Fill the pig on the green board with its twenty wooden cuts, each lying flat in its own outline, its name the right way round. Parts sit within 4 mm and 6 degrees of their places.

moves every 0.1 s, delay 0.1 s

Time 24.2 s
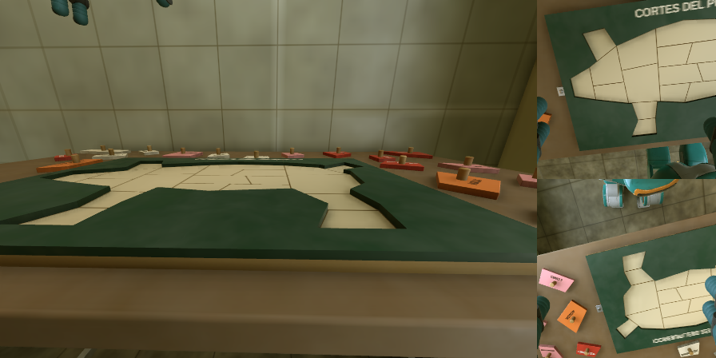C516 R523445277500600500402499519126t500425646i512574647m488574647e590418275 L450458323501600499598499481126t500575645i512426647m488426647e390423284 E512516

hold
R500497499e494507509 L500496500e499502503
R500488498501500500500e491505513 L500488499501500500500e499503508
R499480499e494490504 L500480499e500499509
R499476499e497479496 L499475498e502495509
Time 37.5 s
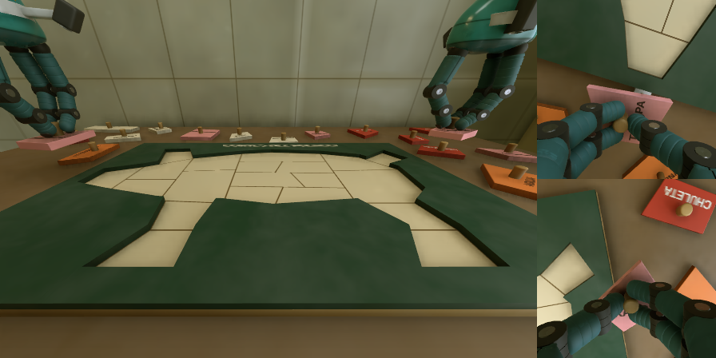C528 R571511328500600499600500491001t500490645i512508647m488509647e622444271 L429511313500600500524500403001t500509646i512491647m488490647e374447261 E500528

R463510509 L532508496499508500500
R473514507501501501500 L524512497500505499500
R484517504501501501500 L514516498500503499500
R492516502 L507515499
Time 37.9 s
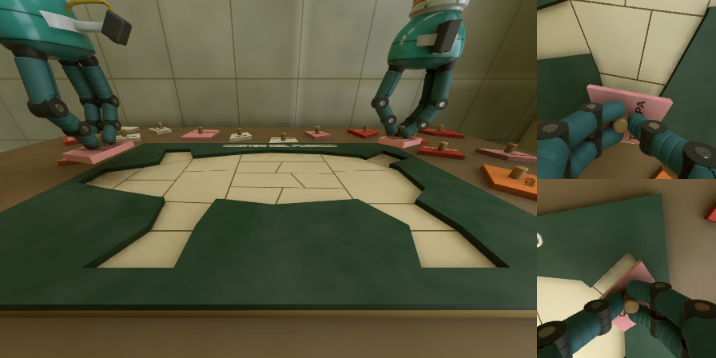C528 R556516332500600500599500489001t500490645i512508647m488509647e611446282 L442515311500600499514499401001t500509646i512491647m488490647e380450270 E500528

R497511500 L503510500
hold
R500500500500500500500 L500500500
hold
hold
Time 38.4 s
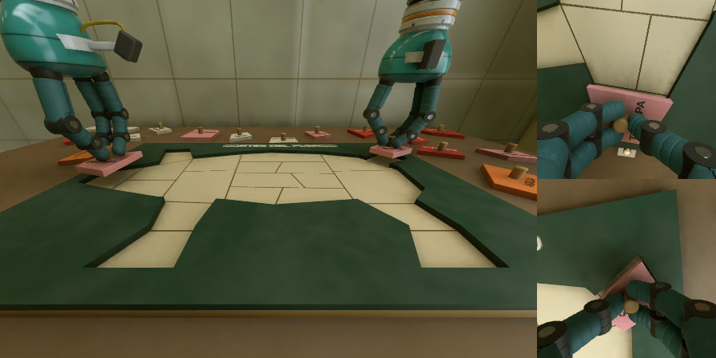C528 R555519332500600500599500488001t500490645i512508647m488509647e610448284 L443518311500600499513499401001t500509646i512491647m488490647e380452272 E500528

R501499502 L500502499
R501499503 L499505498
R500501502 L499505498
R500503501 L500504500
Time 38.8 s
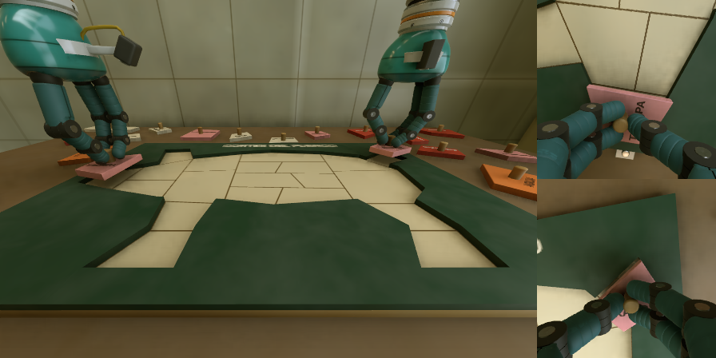C528 R555519333500600500599500489001t500490645i512508647m488509647e610448284 L443520311500600499513499401001t500509646i512491647m488490647e380452272 E500528

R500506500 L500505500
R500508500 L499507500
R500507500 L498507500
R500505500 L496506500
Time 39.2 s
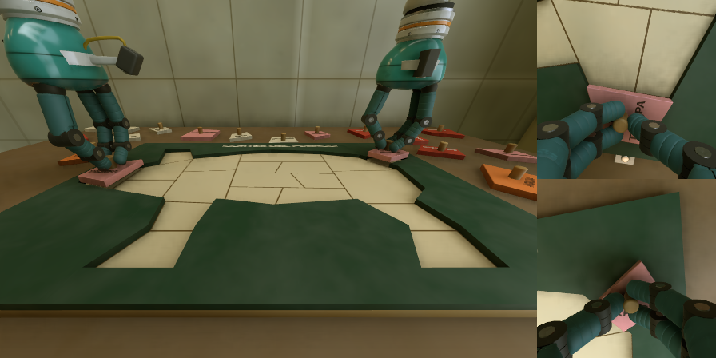C528 R555522333500600500599500489001t500490645i512508646m488509647e610449285 L443522311500600499513499401001t500509646i512491647m488490647e380453272 E500528

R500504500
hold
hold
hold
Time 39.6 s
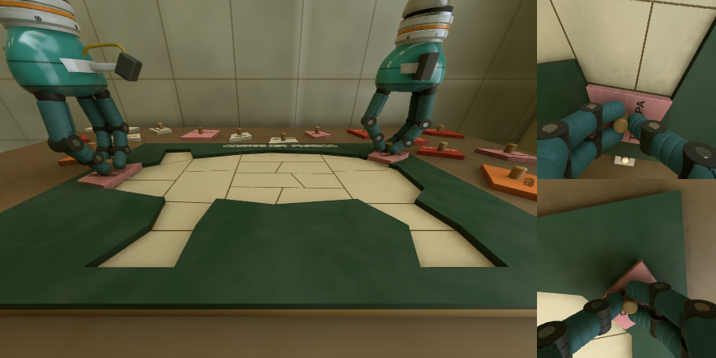C528 R555522333500600500599500488001t500490646i512507646m488508647e610450285 L442524311500600499513499401001t500509646i512491647m488490647e380454271 E500528

R500501500t500504498i500499500m500498499 Lt500497499i500503499m500503499
R500500500t500499499i500504500m500502499 Lt500502499i500498499m500498499
Rt500493500i500509501m500508500 Lt500508500i500493500m500493500
Rt500492500i500511501m500509500 Lt500510500i500492500m500492500
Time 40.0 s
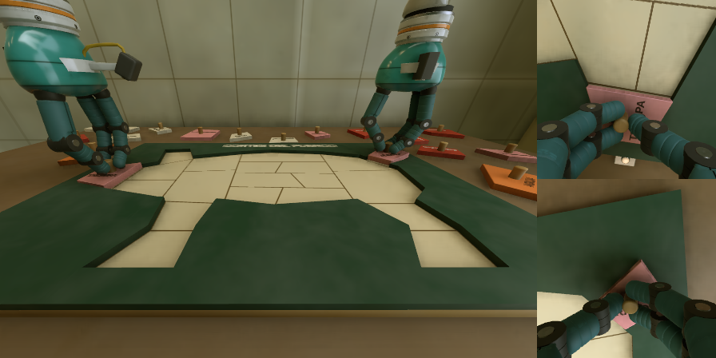C528 R555522332500600500599500489003t500489645i512508645m488510646e610449285 L442523311500600499513499401003t500510646i512490647m488490647e380454271 E500528

Rt500492500i500511501m500509500 Lt500509500i500492500m500492500
R500498500t500496500i500509501m500505500 L500498500t500505500i500496500m500496500
R500487500i500508501m500502500 L500487500
R502476500i500504501 L499476499
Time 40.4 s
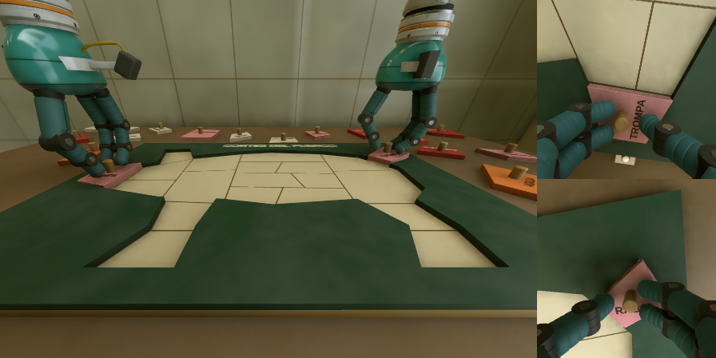C528 R555521332500600500599500489020t500481645i512519646m488519646e610449285 L442523311500600499513499401020t500519646i512482647m488482647e379454271 E500528

R509473501i500499500 L495473497500502500500
R518478502 L489477494500505500500
R530486504i500497500 L481486491500509500500t500499500
R540493505e515494484 L475494488500513500500
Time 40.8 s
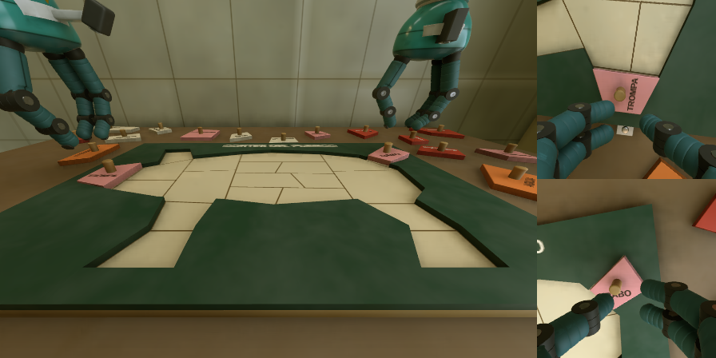C528 R561511333500600500599500489021t500481646i512519646m488519646e612445282 L438512309500600500508500400020t500520646i512482647m488482647e378449267 E500528

R549496506 L469497485499515500500
R555496506500501500500 L465498484499517500500
R558499506 L464499483500518500500
R558500507 L464499483500518500500
